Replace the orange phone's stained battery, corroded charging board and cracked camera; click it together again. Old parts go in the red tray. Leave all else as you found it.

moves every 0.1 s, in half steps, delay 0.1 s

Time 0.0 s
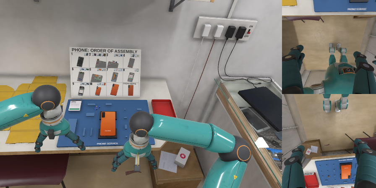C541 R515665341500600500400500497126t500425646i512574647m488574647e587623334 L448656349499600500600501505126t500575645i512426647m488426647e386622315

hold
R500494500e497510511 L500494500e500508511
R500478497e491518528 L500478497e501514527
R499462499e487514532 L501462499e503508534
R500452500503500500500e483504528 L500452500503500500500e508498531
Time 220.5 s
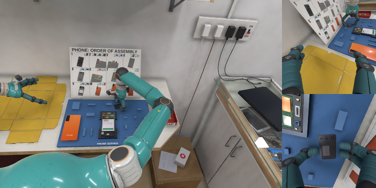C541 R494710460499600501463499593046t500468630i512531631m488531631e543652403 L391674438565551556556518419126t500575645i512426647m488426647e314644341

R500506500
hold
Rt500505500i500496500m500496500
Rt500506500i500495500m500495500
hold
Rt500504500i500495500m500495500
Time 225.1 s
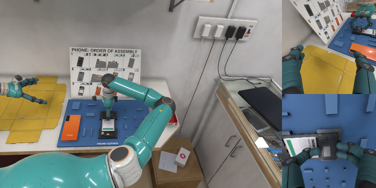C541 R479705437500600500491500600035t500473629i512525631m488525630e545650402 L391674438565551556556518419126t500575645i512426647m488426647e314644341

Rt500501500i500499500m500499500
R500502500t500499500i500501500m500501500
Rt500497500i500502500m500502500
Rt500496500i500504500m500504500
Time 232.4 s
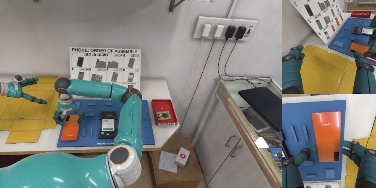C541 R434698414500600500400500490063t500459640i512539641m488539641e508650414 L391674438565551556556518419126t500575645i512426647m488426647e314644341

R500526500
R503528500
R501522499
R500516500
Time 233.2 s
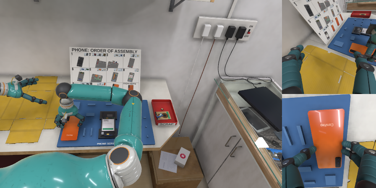C541 R434705414500600500400500490063t500459639i512539640m488539641e508653413 L391674438565551556556518419126t500575645i512426647m488426647e314644341

R500512500499500501500t500504495i500495493m500495493
Rt500505494
Rt500507497i500498500m500498500
Rt500506502i500497503m500497503
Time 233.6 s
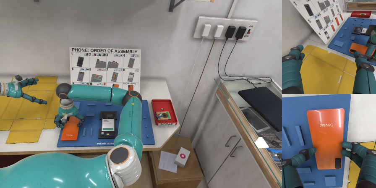C541 R434706414500600500400500490060t500460635i512538636m488538636e508653413 L391674438565551556556518419126t500575645i512426647m488426647e314645341

Rt500506503i500496503m500496503
Rt500507502i500494501m500495501
R500506500t500508500i500494499m500494500
R500502500
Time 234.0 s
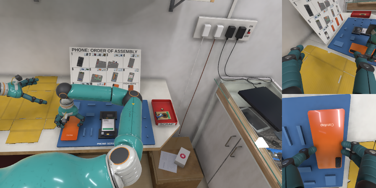C541 R434705414500600500400500490060t500460638i512538639m488538639e508653413 L391674438565551556556518419126t500575645i512426647m488426647e314645341

R500498500t500510498i500492498m500493498
R500492500t500511497m500492498
R500484500
R500478500t500513496i500491497m500491498
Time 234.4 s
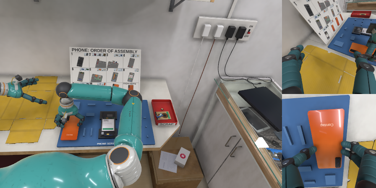C541 R434704414500600500400500490060t500461638i512537639m488537639e508653413 L391674438565551556556518419126t500575645i512426647m488426647e314645341

R500476500
R500476500
R501482501t500515495i500489497m500489497
hold
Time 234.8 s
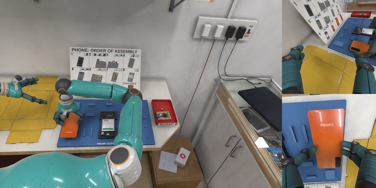C541 R434698414499600500400499490060t500461638i512537638m488537639e508650414 L391674438565551556556518419126t500575645i512426647m488426647e314644341

R500498500t500516495i500488497m500488497
hold
Rt500518494i500487497m500487497
hold
Rt500519494i500486497m500486497
Rt500520493i500485496
Rt500521493m500485496
R510500501
R527498504
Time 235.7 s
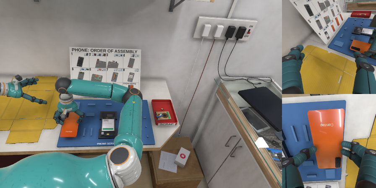C541 R434698414500600500400500490060t500461638i512537638m488537639e509650413 L391674438565551556556518419126t500575645i512426647m488426647e314645341

R547496510t500522492i500484496m500484496
R566496516
R581496519e581490485
R589496521
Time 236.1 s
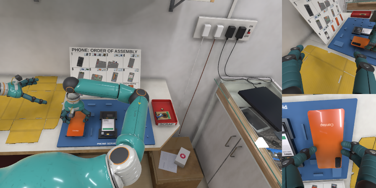C541 R444697416499600500400499490059t500461638i512537638m488537639e518650412 L391674438565551556556518419126t500575645i512426647m488426647e314645341

R595496521
R595494521
R588494520
R578498516
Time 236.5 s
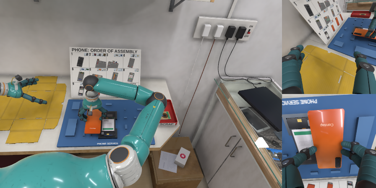C541 R467696421499600500400499490059t500461638i512537638m488537639e542647404 L391674438565551556556518419126t500575645i512426647m488426647e314644341

R562502514
R545508511
R525510506500498497500
R510506501
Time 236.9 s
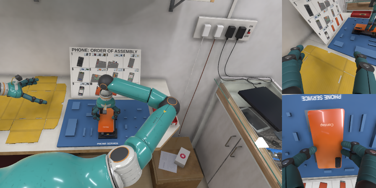C541 R479697423499600499400499490059t500461638i512537638m488537639e550647399 L391674438565551556556518419126t500575645i512426647m488426647e314644341

hold
hold
hold
hold
R500510500501502499500
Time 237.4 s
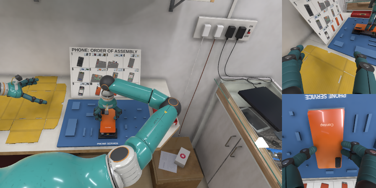C541 R480697423500600499401500489059t500461638i512537638m488537639e550647399 L391674438565551556556518419126t500575645i512426647m488426647e314644341

R500520500
R500522500501500499500
R501520501501500499500
R500516500
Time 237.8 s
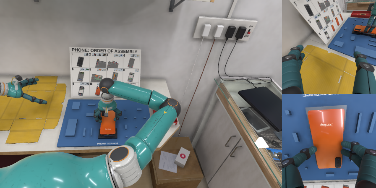C541 R480701423501600500401502490059t500461638i512537638m488537639e550648399 L391674438565551556556518419126t500575645i512426647m488426647e314644341

R500510500
R500508500
R500506500t500517494i500488497m500488497
R500500500t500506498i500496499m500496499
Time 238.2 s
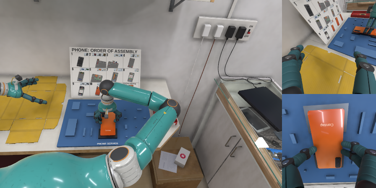C541 R480703423502600501401502490059t500461638i512537638m488537639e550649399 L391674438565551556556518419126t500575645i512426647m488426647e314644341

R500494500t500499501i500501501m500501501
Rt500499503i500502503m500502503
R500496500t500497505i500503505m500503505
R500490500t500497505i500504506m500504506e496488501
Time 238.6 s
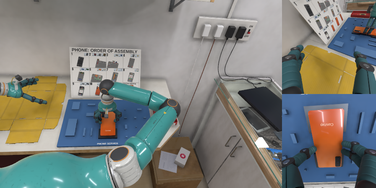C541 R480703423502600501401502490062t500460640i512539640m488539641e550649399 L391674438565551556556518419126t500575645i512426647m488426647e314644341

R500484500t500500501i500497495m500497495
R501486499499500501500t500506493i500492489m500490487
R501490496499500504500t500507490i500491488
Rt500504493i500496493m500497493
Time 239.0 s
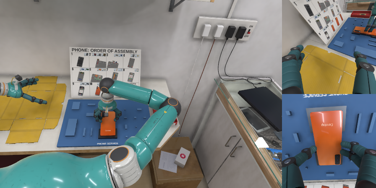C541 R480700423500600500400500490052t500463637i512533633m488532633e550647399 L391674438565551556556518419126t500575645i512426647m488426647e314645341

R501500499i500498497m500499498
Rt500500499
Rt500501497
Rt500503497
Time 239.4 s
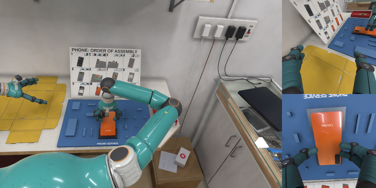C541 R480700423500600500400500490048t500466631i512531631m488531631e551647399 L391674438565551556556518419126t500575645i512426647m488426647e314644341

Rt500503499i500497499m500497499
Rt500501499i500499500m500499500
Rt500501499i500499500m500499500
R500502500t500501498i500501500m500501500
R500512500i500501500m500501500
R500522497
R500522497499502499500
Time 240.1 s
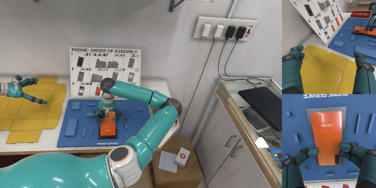C541 R480701423500600500400500490045t500468630i512530630m488530630e551647399 L391674438565551556556518419126t500575645i512426647m488426647e314644341

R500516500
R499514501
R500512500
R500510500
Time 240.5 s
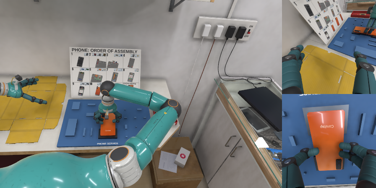C541 R480705423500600499400500491045t500468629i512531630m488531630e550649399 L391674438565551556556518419126t500575645i512426647m488426647e314644341

R500510500
R500512500
R500516500t500500501i500501501
R503520500m500501501
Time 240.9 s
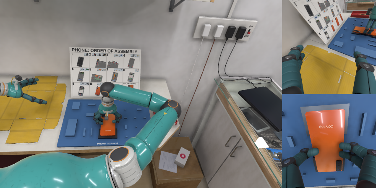C541 R480706423500600500400500491046t500468628i512530629m488530629e551650399 L391674438565551556556518419126t500575645i512426647m488426647e314644341

R503524500i500501502m500501502
Rt500500502
hold
R501514499497500500500t500500503i500502503
R501506499m500502503
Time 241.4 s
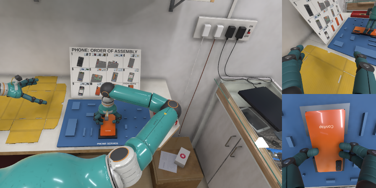C541 R480706423500600500400500491046t500468628i512530630m488530630e551650399 L391674437565551556556518419126t500575645i512426647m488426647e314645341

R501500499i500502503
R500494500t500500502
R500486500
R500478500i500501501
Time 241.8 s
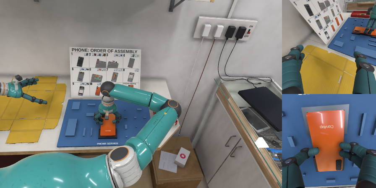C541 R480705422500600499400500491047t500468631i512532632m488532632e551650399 L391674438565551556556518419126t500575645i512426647m488426647e314645341

R500474500t500503499i500497499m500497499
R500476500t500507497i500494498m500494498
R501484501t500509496i500492497m500492497
Rt500497499i500501499m500501499
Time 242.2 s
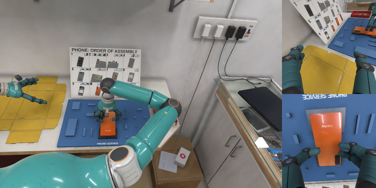C541 R480700422500600499400500491036t500474629i512527631m488527630e551647399 L391674438565551556556518419126t500575645i512426647m488426647e314644341

Rt500494501i500504500
Rm500505501
hold
hold
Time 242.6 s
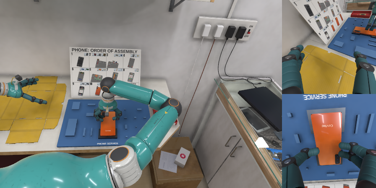C541 R480699423500600499400500491045t500469629i512530631m488530630e551647399 L391674438565551556556518419126t500575645i512426647m488426647e314644341

R500484500t500496504i500507507m500507507
R500464500t500492511i500514516m500514516
R503454497t500481515i500520514m500520514
R507452490t500483511
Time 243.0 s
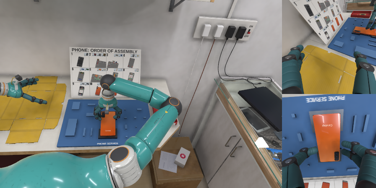C541 R480693422500600499400500491070t500458640i512546645m488546645e550645399 L391674438565551556556518419126t500575645i512426647m488426647e314644341

R517454480
R527456468e528468475
R538456453501498499500i500501500
R544454445t500499499
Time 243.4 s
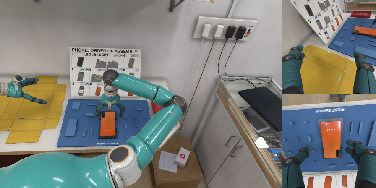C541 R486683415500600500400500491088t500447646i512552646m488553646e556638393 L391674438565551556556518419126t500575645i512426647m488426647e314644341

R547456442499500499500
R545458444t500499500
R541460448499500499500
R538464453
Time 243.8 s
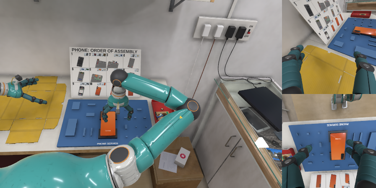C541 R496673403500600500400500490089t500446645i512553646m488553646e565632382 L391674438565551556556518419126t500575645i512426647m488426647e314644341

R530472465
R520482475
R510492487
hold
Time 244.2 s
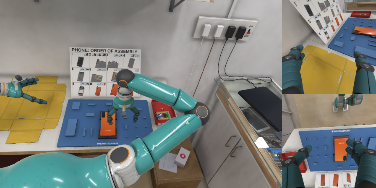C541 R500669397501600500400501490090t500446645i512553646m488553646e569629376 L391674438565551556556518419126t500575645i512426647m488426647e314644341

hold
hold
hold
hold
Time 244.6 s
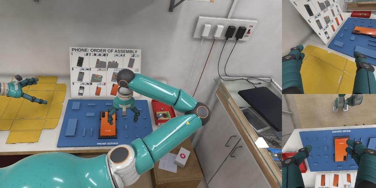C541 R501669397501600500400501490089t500446645i512553646m488553646e569629375 L391674438565551556556518419126t500575645i512426647m488426647e314644341

hold
hold
hold
hold
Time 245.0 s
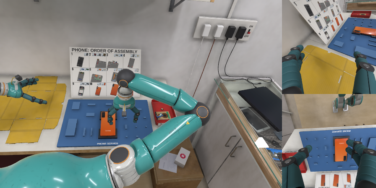C541 R501669397501600500400501490089t500446645i512553646m488553646e569629376 L391674438565551556556518419126t500575645i512426647m488426647e314644341

hold
hold
hold
hold
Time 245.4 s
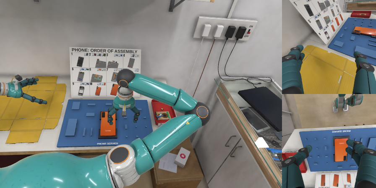C541 R501669397501600500400501490089t500446645i512553646m488553646e569629376 L391674438565551556556518419126t500575645i512426647m488426647e314644341

done
